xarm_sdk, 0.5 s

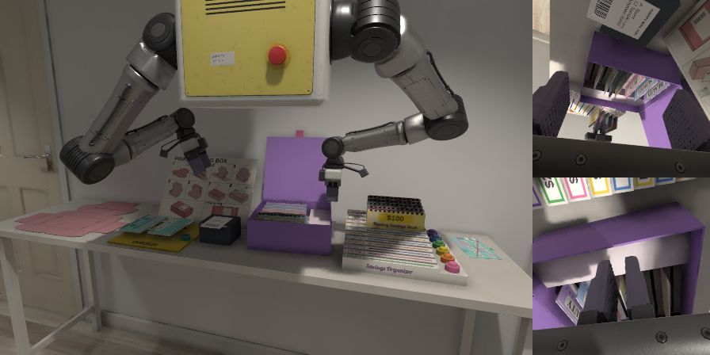R 383 -151 974, 0 0 -100, -100 -3 0, 12. L 290 291 1073, 9 -38 -92, 97 24 0, 94. Base. Camera -679 -203 1253, 95 26 -20, 26 -96 0
right.set_servo_cartesian([383.5, -151.3, 973.8, -180.0, 0.2, -88.4])
right.set_gripper_position(109)
left.set_servo_cartesian([290.2, 290.9, 1073.2, -179.9, 22.8, 103.8])
left.set_gripper_position(846)
base.move(0.0, 0.0, 0.0)

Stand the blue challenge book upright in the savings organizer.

right.set_servo_cartesian([376.7, -22.0, 965.2, -180.0, 0.0, -86.3])
left.set_servo_cartesian([290.0, 291.1, 1073.3, -179.9, 22.9, 103.8])
base.move(0.0, 0.1, 0.0)
